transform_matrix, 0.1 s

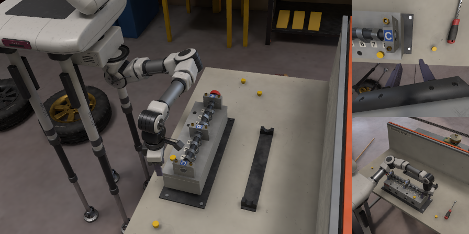R 577 -385 1018, -1 1 -100, 27 -96 -1, 44. Base. Camera 1005 -1088 1997, -32 66 -68, 93 34 -11
matrix: 0.963 0.269 -0.007 0.577 0.269 -0.963 0.010 -0.385 -0.004 -0.012 -1.000 1.018; gripper: 0.044
base: 0.000 0.000 0.000

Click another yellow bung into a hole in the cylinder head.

matrix: 0.963 0.269 -0.003 0.577 0.269 -0.963 0.007 -0.428 -0.001 -0.007 -1.000 0.980
